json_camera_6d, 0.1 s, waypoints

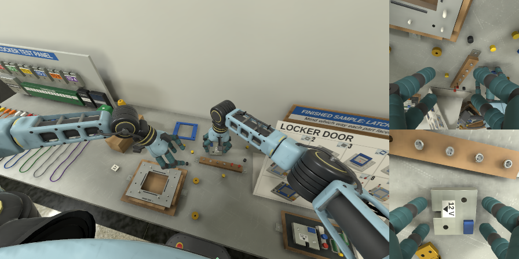R 98 80 697, 0 64 77, -100 -4 3, 63, tips 19 -39 131, 19 40 131, -19 40 131, -19 -40 131. L -61 95 541, 53 52 67, -4 -77 63, 43, tips 19 30 131, 19 -30 132, -19 -30 131, -19 30 131. Base. Camera 616, 0 -63 -77
{"right": {"position": [0.098, 0.080, 0.697], "rotation": [-0.047, 0.771, -0.635, -0.999, -0.038, 0.028], "gripper": 0.063, "thumb": [0.019, -0.039, 0.131], "index": [0.019, 0.040, 0.131], "middle": [-0.019, 0.040, 0.131], "ring": [-0.019, -0.040, 0.131]}, "left": {"position": [-0.061, 0.095, 0.541], "rotation": [-0.846, 0.360, 0.393, -0.035, -0.773, 0.633], "gripper": 0.043, "thumb": [0.019, 0.030, 0.131], "index": [0.019, -0.030, 0.132], "middle": [-0.019, -0.030, 0.131], "ring": [-0.019, 0.030, 0.131]}, "base": [0.000, 0.000, 0.000]}

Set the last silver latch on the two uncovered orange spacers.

{"right": {"position": [0.098, 0.085, 0.704], "rotation": [-0.047, 0.774, -0.631, -0.999, -0.033, 0.033], "gripper": 0.049, "thumb": [0.019, -0.032, 0.131], "index": [0.019, 0.032, 0.131], "middle": [-0.019, 0.033, 0.131], "ring": [-0.019, -0.032, 0.131]}, "left": {"position": [0.005, 0.210, 0.489], "rotation": [-0.901, -0.048, 0.431, 0.325, -0.733, 0.598], "gripper": 0.044, "thumb": [0.019, 0.030, 0.131], "index": [0.019, -0.031, 0.131], "middle": [-0.019, -0.031, 0.131], "ring": [-0.019, 0.031, 0.131]}, "base": [0.000, 0.000, 0.000]}
